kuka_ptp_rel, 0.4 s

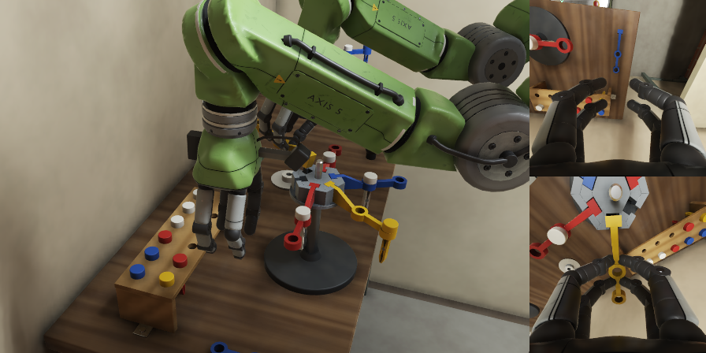R joints -31 -10 51 77 127 131 102, 481 17 217, 24 4 -97, 49 86 16, 2, tips 18 -10 146, 18 8 146, -18 9 146, -18 -9 146. L joints 17 -15 65 66 110 159 7, 462 316 234, 0 0 -100, -6 100 0, 31, tips 18 24 146, 18 -24 147, -18 -23 147, -18 23 147. Torso joints 817. Base. Camera 273 814 647, 24 -82 -52, -95 -30 3

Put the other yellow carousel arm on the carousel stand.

R: PTP_REL {A1 0.15, A2 0.00, A3 -0.29, A4 0.08, A5 0.28, A6 -0.37, A7 0.12}
R: GRIP(0.0)
L: GRIP(31.4)
